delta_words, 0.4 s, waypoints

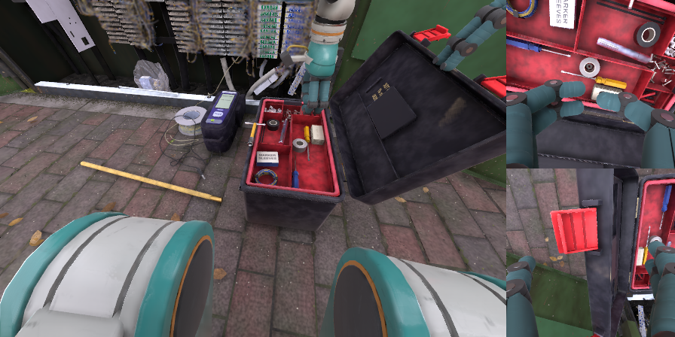R 365 96 286, 0 100 0, -99 0 17, 126, tips 0 -75 146, 12 74 147, -12 74 147. L 138 251 411, 0 100 1, -5 -1 100, 12, tips 0 15 129, 12 -13 130, -12 -14 130. Camera 542, 0 77 64, 100 0 0

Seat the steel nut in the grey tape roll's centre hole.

done
